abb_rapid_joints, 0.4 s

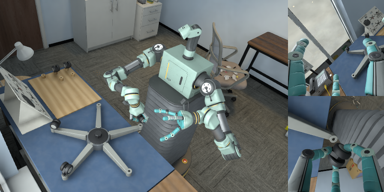R joints 70 13 -69 104 144 -133 -26, 366 9 111, -33 8 -94, -91 23 34, 39, tips 0 -20 145, 28 15 146, -28 15 145. L joints 24 54 7 144 -144 71 -85, 477 250 366, 88 -47 -8, -47 -88 -4, 142, tips 0 82 147, 71 -41 147, -71 -41 147. Torso joints 339. Base. Camera 1095 681 1172, -55 -51 -66, -75 65 12
T_ROB_R: MoveAbsJ [70.3,13.2,-69.3,103.6,143.7,-133.2,-26.3], vmax, fine, tool0;
T_ROB_R: g_MoveTo 39.0;
T_ROB_R: Set_thumb [0.0,-19.6,144.7];
T_ROB_R: Set_index [27.8,15.0,145.5];
T_ROB_R: Set_middle [-27.6,14.8,145.5];
T_ROB_L: MoveAbsJ [24.4,53.6,7.2,144.4,-143.7,70.6,-84.6], vmax, fine, tool0;
T_ROB_L: g_MoveTo 142.1;
T_ROB_L: Set_thumb [0.0,82.0,146.6];
T_ROB_L: Set_index [71.1,-41.0,146.5];
T_ROB_L: Set_middle [-71.0,-41.0,146.6];
Set_torso [338.7];
Set_base [0.0,0.0,0.0];

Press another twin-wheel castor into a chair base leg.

T_ROB_R: MoveAbsJ [70.0,13.5,-69.1,102.9,143.5,-133.6,-27.0], vmax, fine, tool0;
T_ROB_R: g_MoveTo 24.2;
T_ROB_R: Set_thumb [0.0,0.7,134.4];
T_ROB_R: Set_index [-5.4,-1.5,126.6];
T_ROB_R: Set_middle [5.1,-1.4,126.6];
T_ROB_L: Set_middle [-71.1,-41.0,146.5];
